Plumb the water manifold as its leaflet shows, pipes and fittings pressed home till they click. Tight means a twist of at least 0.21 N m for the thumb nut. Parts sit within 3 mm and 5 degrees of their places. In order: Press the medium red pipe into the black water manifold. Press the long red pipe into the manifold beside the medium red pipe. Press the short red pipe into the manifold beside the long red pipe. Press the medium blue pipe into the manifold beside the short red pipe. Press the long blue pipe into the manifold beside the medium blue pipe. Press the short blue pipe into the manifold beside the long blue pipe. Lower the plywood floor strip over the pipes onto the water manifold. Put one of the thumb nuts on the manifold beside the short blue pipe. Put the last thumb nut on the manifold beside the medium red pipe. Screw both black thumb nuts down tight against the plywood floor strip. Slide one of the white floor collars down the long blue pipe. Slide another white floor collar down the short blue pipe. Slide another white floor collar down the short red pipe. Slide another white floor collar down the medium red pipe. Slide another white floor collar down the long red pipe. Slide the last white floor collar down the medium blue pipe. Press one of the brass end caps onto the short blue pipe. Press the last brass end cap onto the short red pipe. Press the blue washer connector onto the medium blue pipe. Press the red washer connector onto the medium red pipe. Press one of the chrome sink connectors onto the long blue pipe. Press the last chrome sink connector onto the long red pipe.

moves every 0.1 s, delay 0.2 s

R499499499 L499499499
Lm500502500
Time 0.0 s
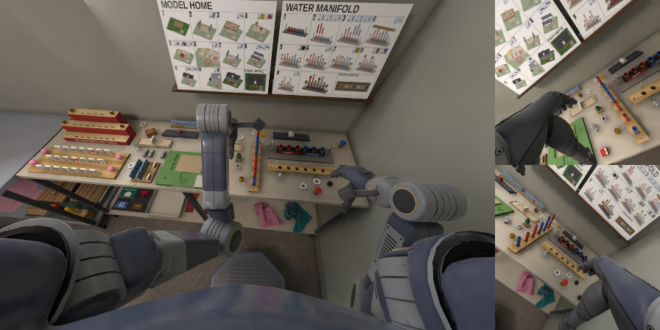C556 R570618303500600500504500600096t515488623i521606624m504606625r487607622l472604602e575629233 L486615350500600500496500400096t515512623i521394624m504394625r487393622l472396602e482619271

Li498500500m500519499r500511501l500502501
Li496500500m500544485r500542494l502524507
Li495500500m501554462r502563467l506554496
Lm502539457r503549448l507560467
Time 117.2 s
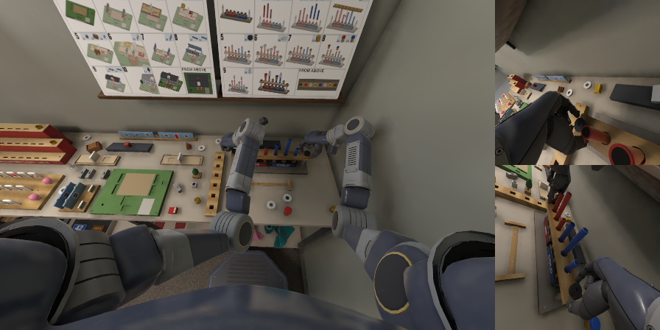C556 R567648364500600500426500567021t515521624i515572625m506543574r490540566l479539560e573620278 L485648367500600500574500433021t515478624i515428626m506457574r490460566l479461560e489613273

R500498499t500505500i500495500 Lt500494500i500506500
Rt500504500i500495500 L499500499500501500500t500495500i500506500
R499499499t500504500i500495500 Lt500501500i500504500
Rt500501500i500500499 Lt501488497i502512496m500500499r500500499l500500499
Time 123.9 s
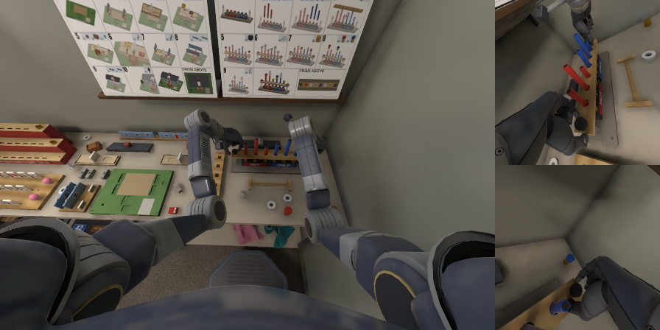C556 R567648365500600500588500547022t516521624i515572625m506544572r490540562l479539557e554623278 L485647367500600500413500452021t515478624i515428625m507457573r490459562l479460558e471617285

Rr500500502 Lm500500501l500500501
Rr500500502 Lr500501501
Rr500500502 Lr500501501
hold
R500499499500489500500 L500499499500490500500
R500499499500469501500 L500499499500472500500e510509479
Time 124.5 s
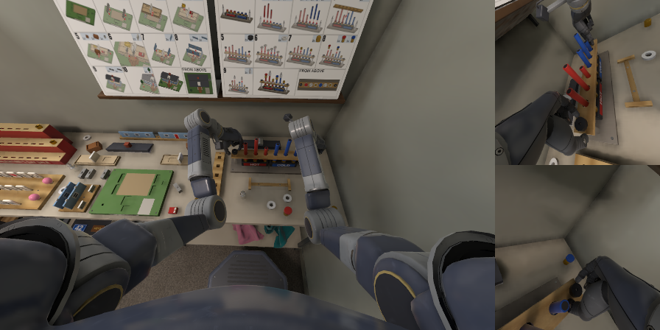C556 R567648365500600500588500547022t515521624i515572625m506544574r490540566l479539559e554623278 L485647367500600500413500452021t515479624i515427625m506457574r490460566l478461560e471617285

R500499498501455501500 L500499498500460500500
R500499498501450500500 L500499497501457500500
R500499499501450500500 L500499498501457501500
R500499500501450500500 L500500500500457501500
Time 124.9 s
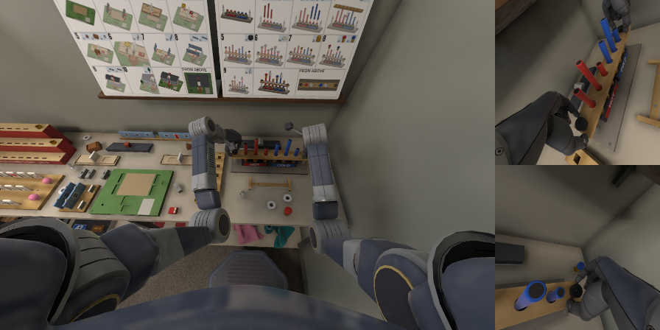C556 R567648365500600499546501589022t515521624i515572625m506544574r490540566l479539559e558627270 L485647367500600500449500414021t515478624i515427625m506457574r490460566l478461560e474622274

R500499500501450500500 L500500501500457500500e517497488
R500499500500450501500 L500500500500456500500
R500499499500450501500 L501499499500466500500
R500498499501450501500 L500499499500484501500
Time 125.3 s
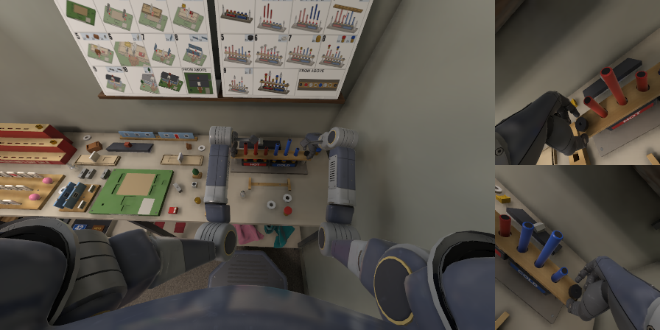C556 R567648365501600499471501596022t515521624i515572625m506544574r490540566l479539559e566626271 L485647367501600500514499401021t515478624i515427625m506457574r490460566l478461560e481621268

R499498498501461501500
R499499497500482501500 L499500498500500500500
R500499496 L499500498
R500499497500500500500
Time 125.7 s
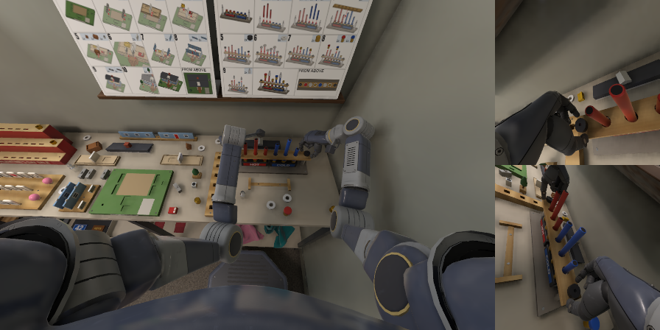C556 R567648364500600500426500567022t515521624i515572625m506544574r490540566l479539559e572620278 L485647367500600500528500404021t515478624i515427625m506457574r490460566l478461560e482620267

hold
hold
hold
Rt500504500i500495500 L499500500t500496500i500504500
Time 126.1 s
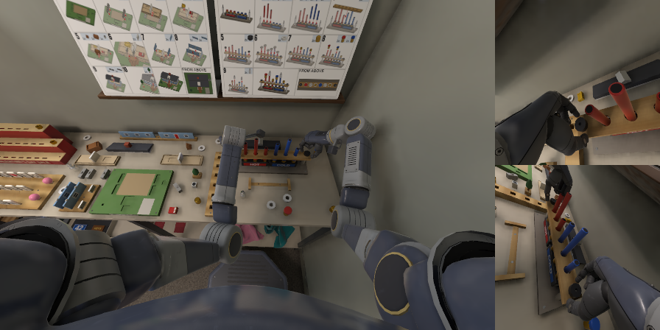C556 R567648364500600500426500567022t515521624i515572625m506544574r490540566l479539559e572620278 L485647367500600500527500404021t515478624i515427625m506457574r490460566l478461560e482620268

R499500499499500500500 L500500500
Ri500495500 Lt500496500i500504500
Rt499503501i500495500 Lt500496500i500504500
R500499499i500494500 L499500499i500504500
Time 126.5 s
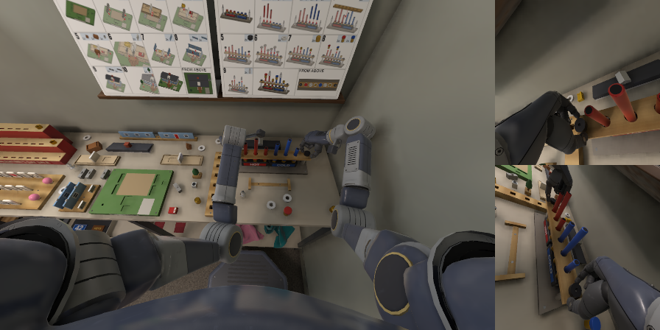C556 R567648364500600499426500567017t516524624i515568626m506544574r490540566l479539559e572620279 L485648367500600500527500404017t515475624i515430625m506457574r490460566l478461560e482620268

Rt500504500i500496500 Lt500501500i500504500
Rt500502499 Lt500502500i500504500
Rt501513497i502486496m500500499r500500499l500501499 Lt500494499i500505499
Rt502524492i504474490m500500497r500500497l500500498 Lt501481495i502516495m500500498r500500498l501500498
R500499499500501499500t503532487i506466484l501500497 L499499499500501500500t503471490i505526489m500500497r500500497
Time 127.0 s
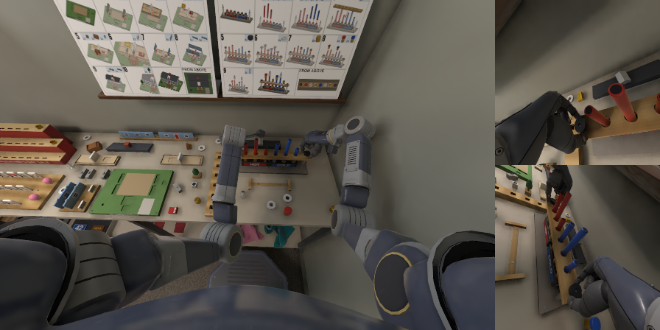C556 R567648364500600499426500567012t515527624i515565626m506544574r490540566l479539559e572620279 L485648367500600500527500404014t515474624i515435625m506457574r490460566l478461560e482620268

R499499499500508499500i506467485m500500497r500500497l501501497 L499499499500508500500t504468488i506529487m500500497r500500497l501500497
R499499499501515500500m500500497r500500497l501501497 L500499499501515500500m500500497r500500497
R499499499501518500500i505468485m500500497r500500497 L500499499501519500500m500500497r500500497l501500497
R499499499500519500500t506531488m500500497r500500497l500500498 L499499499500519500500m500500497r500500497
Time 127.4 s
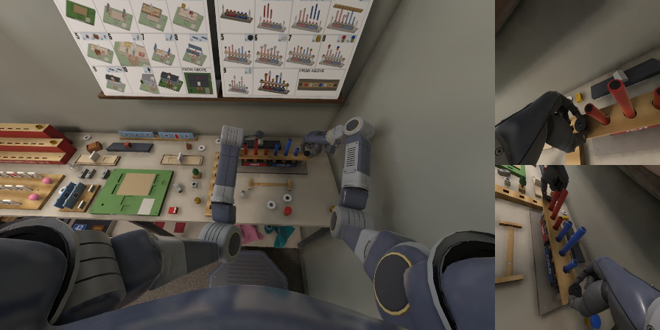C556 R567648364500600500434500575010t513529624i517564626m507544570r490541562l479540555e571621276 L485648367500600500516500401010t516472624i515436625m506457570r490460562l479461557e480621267

R499499499500519500500 L499499499500519500500m500500497r500500497l500500498
R500499499500518499500t509531487m500500497r500501497l500500498e496505491 L499499499500518499500t499469488m500500497r500499497l500500498
R500499499500511499500 L500499499500511499500
Rm500500497l500501498 Lt496470488m500500497l500499498
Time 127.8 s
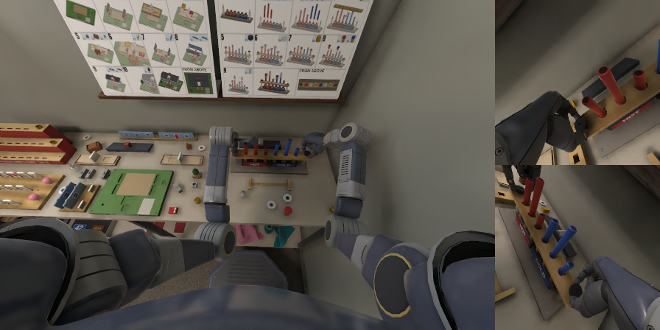C556 R567648364500600500458500591011t512528624i516564626m507544567r490541558l479540553e568625272 L485648367500600500487500401010t521471624i515436625m506456566r490460559l479461554e477622269

hold
Rm500501498r499501499l500501499 Lt495470487i506529487m500499498r499499499
R499499498500501500500 L500499499501502500500
R499499498500508500500 L501499499501509500500t494470488r500499499l500499499
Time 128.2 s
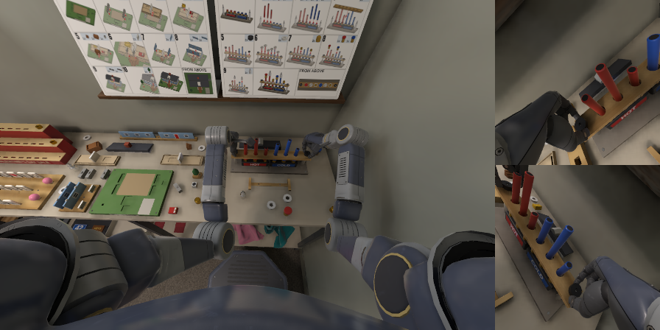C556 R567648364500600500461500592011t513528624i516564626m507544564r490542557l478541551e568625271 L485648367500600500485500401010t521471624i515436625m506456563r490459557l479460552e477622269

R498499499500515500500 L501499499500514500500
R499499499500511500500 L501499499500511500500
Rt506528490i504472488r500501499l500501500 Lt492470488i506530487r499499499
Rt507529489i505470487
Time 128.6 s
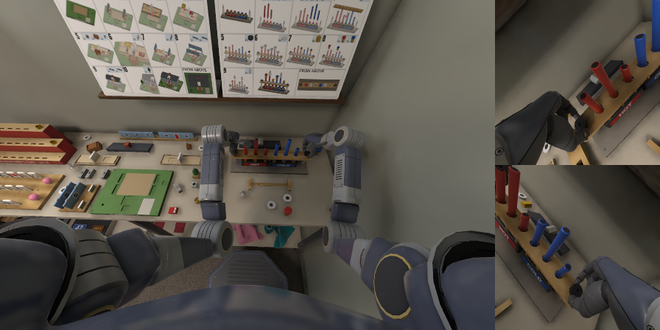C556 R567648364500600500473500596010t514529624i516563625m507545563r490542556l478541551e566626270 L485648367500600500472500404010t521471624i515436625m506455563r490458556l478459551e476623270

Rt507531488i505468485
R500499499500502500500 Lt497478492i504522491
R500499499500509499500i506469486 Lt498492498i501508498
R500499499500514499500 Lt500501500i500499500
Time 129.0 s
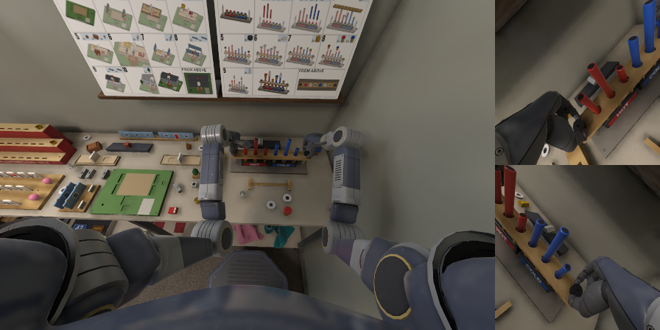C556 R567648364500600500475500597010t517529624i515564625m507545563r490543556l478542551e566626269 L486648367500600500470500405010t519471624i515437625m506455563r490457556l478459551e476623270

R500499498500510500500 L497499499t500502500i500498500
R500499498500504500500 Lt499503500i500497500
Lt499503500i500497500
Rt504530488 Lt497506500i500494500m500501505r500501504l500501504
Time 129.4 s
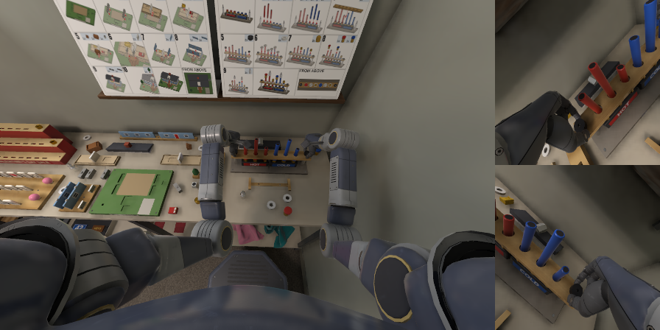C556 R567648364500600500489500599010t517529624i515564625m507545563r490543556l478542551e564627268 L485648367500600500470500405014t520474624i515434625m506455563r490457556l478459551e476623270

Lt496504500i500496500m500502507l500501503
Lm500501507r500502507l501502506
Lm500500506r500500504l501501504
Lt499500500i500499500m500499504r500500504l500500503
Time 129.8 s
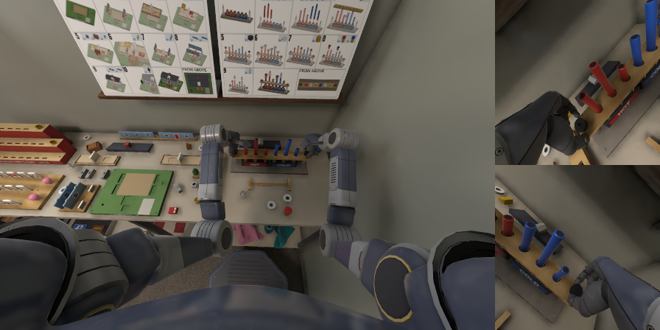C556 R567648364500600500489500599010t516529624i515564625m507545563r490543556l478542551e564627268 L485648367500600500470500405021t516479624i515429625m506457570r490459561l478460555e476623270

Lm500500502l500500502
Lm500500501r500500502
L501499499m500500501
Lr500501501l501500501
hold
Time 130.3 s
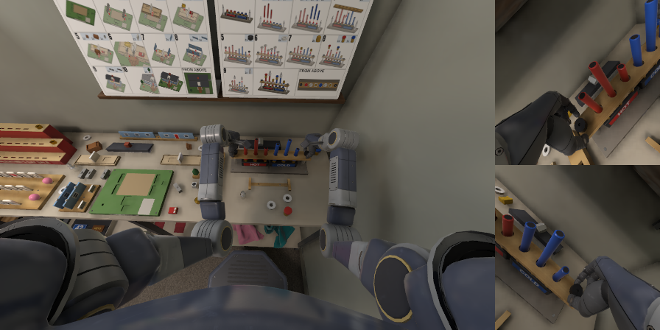C556 R567648364500600500489500599010t516529624i515564625m507545563r490543556l478542551e564627268 L485648367500600500470500405022t515479624i515427625m506457574r490459565l478461559e476623270

L499499498
R501499499500505500500 L499499498500493500500
R501499499499512500500 L500499499500481500500
R502499499500513500500 L500499499500473500500e513497494
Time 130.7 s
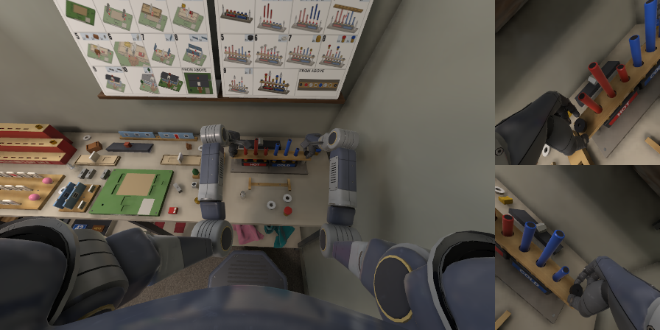C556 R567648364500600500492500600010t516529624i515564625m507545563r490543556l478542551e564627268 L485648367500600500474500403022t515479624i515427625m506457574r490460566l479461560e476623270

L500499499500471500500
L500499499500477500500
L500500499500489500500
hold
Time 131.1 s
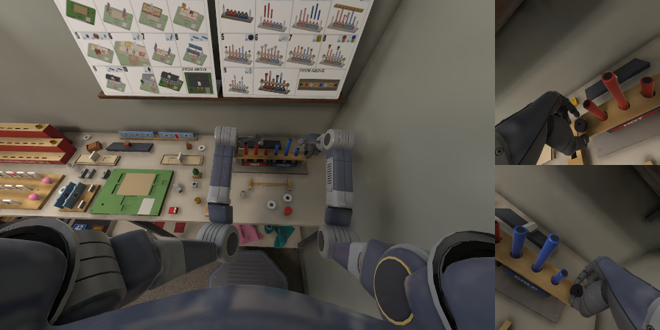C556 R567648364500600500503500600010t515529624i515564625m507545563r490543556l478542551e563627267 L486647367500600500510500401022t515479624i515427625m506457574r490460566l479461560e480622268

hold
R502499498500509499500 Lt500496500i500503500
R503499498500516500500 L499499499t500495500
R503499498500512500500 Li500504500
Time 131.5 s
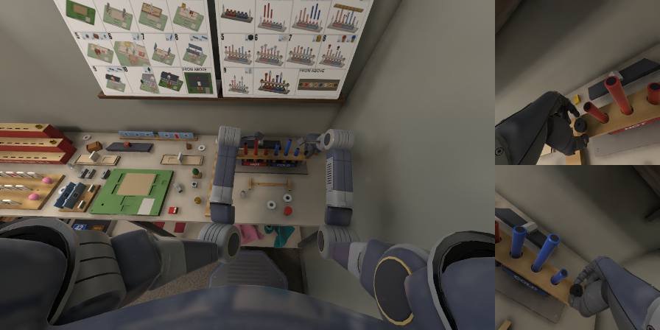C556 R567648364500600500508500600010t515529624i515564625m507545563r490543556l478542551e562628267 L485648367500600500515500401020t515478624i515428625m506457574r490460566l479461560e481621267

Lt500496500i500503500
Lt500496500i500504500
Lt500501500
Li500504500
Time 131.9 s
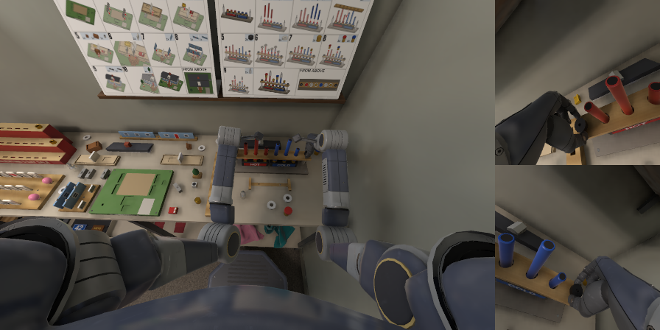C556 R567648364500600500518500598010t515529624i515564625m507545563r490543556l478542551e562628267 L485648367500600500515500401014t516474625i515432625m506457574r490460566l479461560e481621267

Li500504500
Li500501500
L500499499500501500500t500487497i501510497m500500499r500500499l500500499
L500499498500508500500t501475492i503521492m500500497r500500497l500500497
L500499498501515500500t503468488i505529487
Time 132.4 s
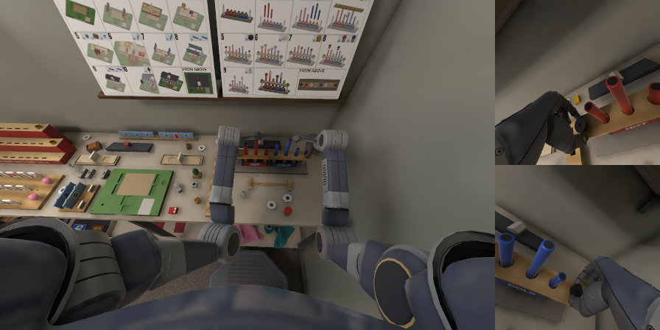C556 R567648364500600500518500598010t515529624i515564625m507545563r490543556l478542551e562628267 L485648367500600500515500401014t516475624i515435625m506457574r490460566l479461560e481621267

L500499499501518500500m500500497r500500497l501499497
L500499499500519500500i506529487m500500497r500500497
L501499499500519500500t499470488i505529487m500500497l501499498
L501499499500518500500m500500497r500499497l500500498
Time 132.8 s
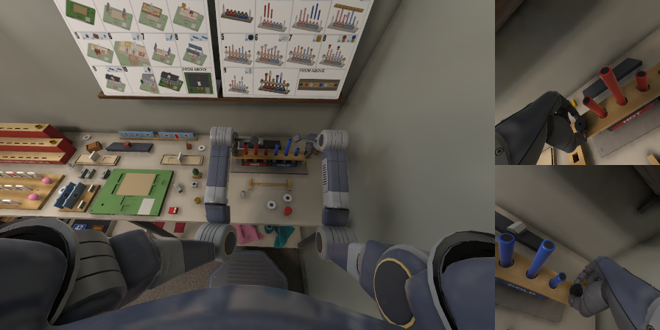C556 R567648364500600500518500598010t515529624i515564625m507545563r490543556l478542551e562628267 L485648367500600500489500401010t520471624i515436625m507457570r490460561l479460556e478622268

L501499499500511500500
Lt495471489m500500497r500499497l500500498
hold
Lt493471489m500500497r500499498l500499498
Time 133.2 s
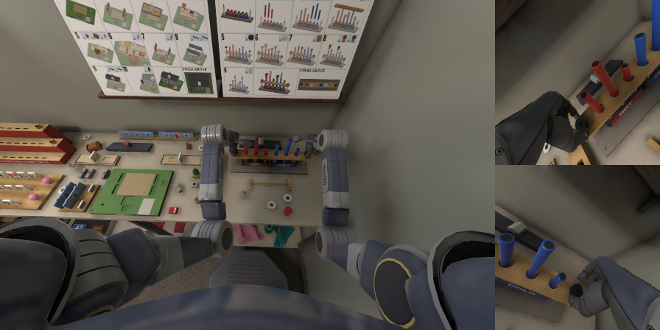C556 R567648364500600500518500598010t515529624i515564625m507545563r490543556l478542551e562628267 L485648367500600500473500404010t522471624i515436625m507457566r490459558l479460553e476622270

R503499498499502500500 L502499498500502500500
R503499498499509500500 L503499498500509500500
R503499498500515500500 L503499498500515500500t492471488m500498499r500499499l500499499
R503499497500511499500 L503499498500511499500
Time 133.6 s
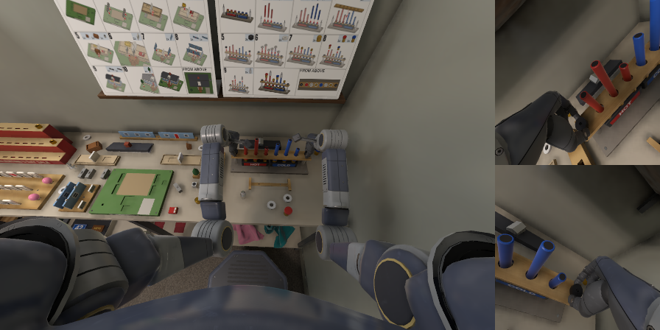C556 R567648364500600500523500597010t515529624i515564625m507545563r490543556l478542551e561628267 L485648367499600500468500405010t522471624i515436625m507457563r490458557l478459552e476622271

L503499498500505499500
hold
Lt491471488
R503499497500502500500 L502499498500502500500
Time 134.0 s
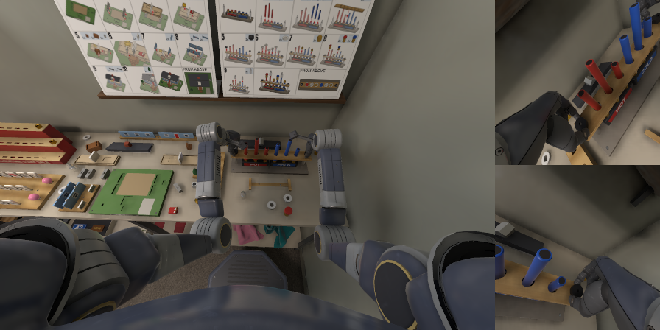C556 R567648364500600500532500595010t514529624i515564625m507545563r490543556l478542551e561628267 L485648367500600500459500409011t521471624i515436625m507455563r490458556l478458551e475622272

R503499497500509500500 L502499498500509500500
R503499497499515500500 L502499498500515500500
R503499497499512500500 L502499498500511500500t490471488i506531486
hold
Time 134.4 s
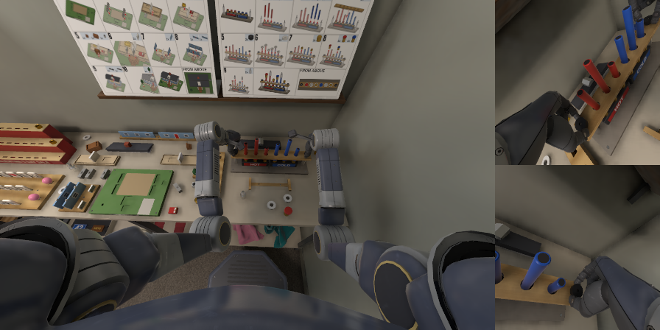C556 R567648364500600500542500591010t513529624i516564625m507545563r490543556l478542551e560627268 L485648367500600500449500414011t521471624i515436625m507455563r490458556l478458551e474622273

hold
R504500497500509500500t510530488 L502499498500509500500e502495507
R504500497500516500500 L502499498500516500500t489471488
R503499496499512499500 L502499498500512500500
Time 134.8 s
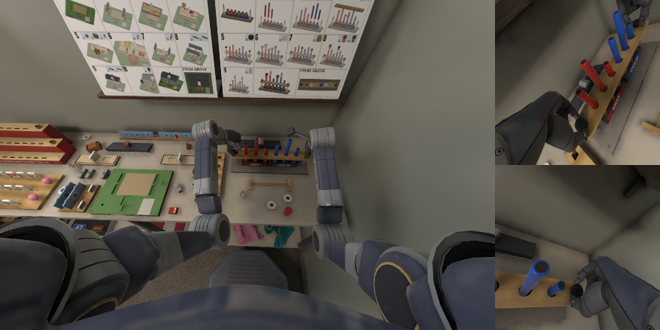C556 R567648365500600501549500587010t513529624i516564625m507545563r490543556l478542551e559627268 L485648367500600500443500418011t521471624i515436625m507455563r490458556l478458551e474621275

hold
hold
hold
R503500496499510500500 Lt495485495i503516494
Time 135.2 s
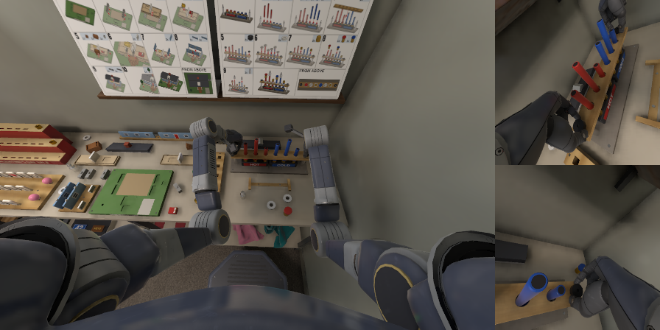C556 R567648365500600501557499582010t513529624i516564626m507545563r490543556l478542551e558627270 L486648367500600500434500425010t517471624i515437625m507455563r490458556l478458551e474621276

R503500496499516500500 Lt501500500i500501500
R503499496499512500500 Lt500501500i500499500
Rt511530488 Lt499502500i500497500
Lt498503500i500496500
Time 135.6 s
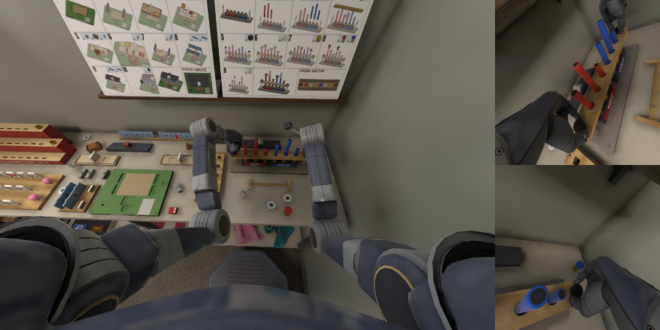C556 R567648365500600501568500573010t512529624i516564626m507545563r490543556l478542551e557626271 L486648367500600500434500425014t520474624i515435625m507455563r490458556l478458551e474620276

Lt497505500i500494500m500501503r500501502l500501501
L499498498500500500500t497505500m500501506r500503503l501503503
Lt498502500m500500506r500502506l500501504
Rt509524492i503476491 L500499498500497500500i500499500m499500506r500501504l500501503
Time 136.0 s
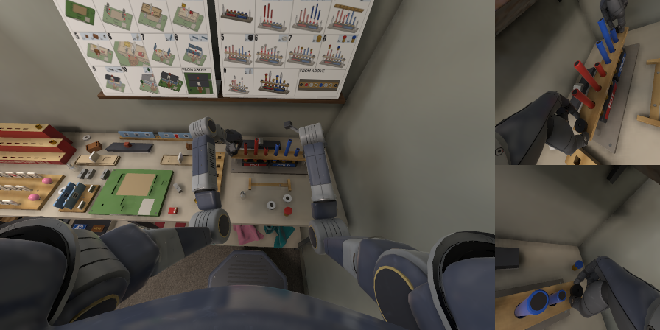C556 R567648365500600501569500573010t513529624i516564626m507545563r490543556l478542551e557626271 L486648367500600500434500425021t517479624i515429625m507456566r490459558l478460552e474620276

Rt504508498i501491498 L500500498500479500500m499501505r500500503l500499504
Rt500499500i500501500 L500500498500460500500t499500500i500499500m500501504r500500502l501501504
Rt500498500i500502500 L501498498500453500500m500500502r500500502
Rt500497500i500502500 L501498498500452501500m500500501r500500502l501501502e518498486
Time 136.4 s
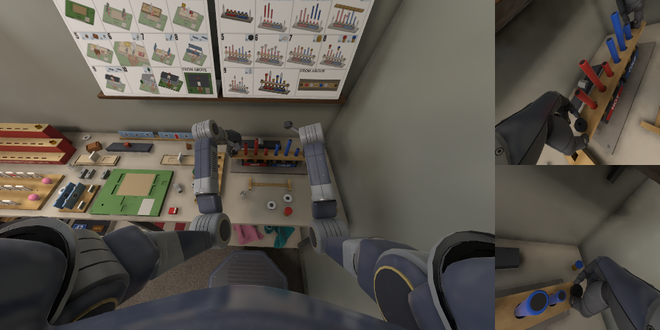C556 R567648364500600500569500572013t513528624i516566626m507545563r490543556l478542551e557626271 L485648367500600499461500408022t516479624i515428625m506457573r490460563l478460557e475622271

Rt499496500i500502500 L500499500500451501500m500500501r500500502
Rt501494500i500506499m500499505r500498504l501498503 L500500501501455500500r500500502
Rm500498507r500499504l501497504 L499500500501472501500
Rt502498500i499503499m500499507r500498507l500499503 L499499499500490501500
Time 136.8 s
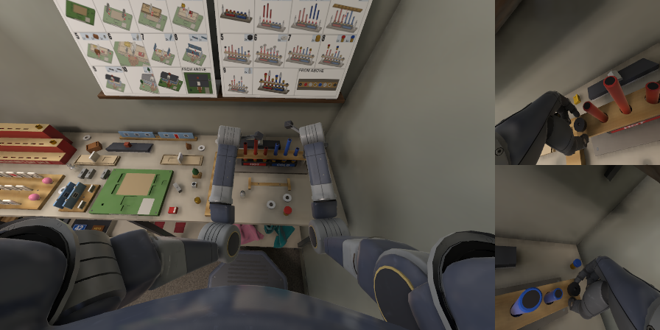C556 R568648364500600500570500572019t513523624i516570626m507544564r490542557l478542552e557626272 L485647367501600500531500405022t515479624i515427625m506457574r490460565l479461559e483620268

Ri499500500m500500506l500499502 L499499499
Rr500500503l500500502
Rr500500502
Rm499500501r500500502l501500502
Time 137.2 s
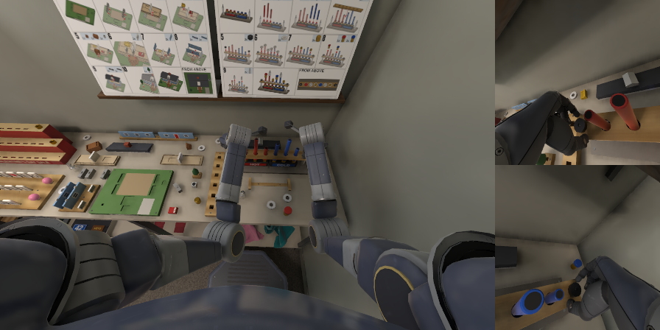C556 R568647364500600500569500572022t515521624i515573625m507543573r490540564l478540556e557626272 L485647367500600500539500408022t515479624i515427625m506457574r490460566l479461559e484619268

Rr500500502
Rl500500502
Rl500500502
L499499499
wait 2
R499499499500483500500 L499500499t500495500i500503500
R499499499500466500500
